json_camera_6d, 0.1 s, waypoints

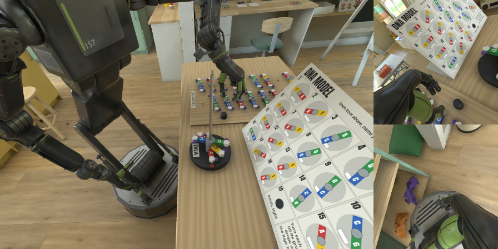R -266 249 856, 58 -19 79, 18 98 10, 96, tips 15 -12 123, 21 106 124, 4 106 125, -13 107 122, -28 104 102. L 164 -111 653, 5 76 65, -84 -32 44, 29, tips 15 -25 125, 24 -69 125, 6 -69 125, -10 -40 66, -21 -39 59. Base. Camera 1307, -8 -70 -71
{"right": {"position": [-0.266, 0.249, 0.856], "rotation": [0.796, -0.084, -0.599, 0.181, 0.978, 0.103], "gripper": 0.096, "thumb": [0.015, -0.012, 0.123], "index": [0.021, 0.106, 0.124], "middle": [0.004, 0.106, 0.125], "ring": [-0.013, 0.107, 0.122], "little": [-0.028, 0.104, 0.102]}, "left": {"position": [0.164, -0.111, 0.653], "rotation": [-0.541, 0.566, -0.621, -0.839, -0.320, 0.440], "gripper": 0.029, "thumb": [0.015, -0.025, 0.125], "index": [0.024, -0.069, 0.125], "middle": [0.006, -0.069, 0.125], "ring": [-0.010, -0.040, 0.066], "little": [-0.021, -0.039, 0.059]}, "base": [0.000, 0.000, 0.000]}

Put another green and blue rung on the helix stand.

{"right": {"position": [-0.266, 0.249, 0.856], "rotation": [0.796, -0.084, -0.599, 0.181, 0.978, 0.103], "gripper": 0.096, "thumb": [0.015, -0.012, 0.123], "index": [0.021, 0.106, 0.124], "middle": [0.004, 0.106, 0.125], "ring": [-0.013, 0.107, 0.122], "little": [-0.028, 0.104, 0.102]}, "left": {"position": [0.168, -0.135, 0.686], "rotation": [-0.340, 0.626, -0.702, -0.938, -0.173, 0.300], "gripper": 0.028, "thumb": [0.015, -0.025, 0.125], "index": [0.024, -0.069, 0.125], "middle": [0.006, -0.068, 0.125], "ring": [-0.010, -0.040, 0.066], "little": [-0.021, -0.039, 0.058]}, "base": [0.000, 0.000, 0.000]}
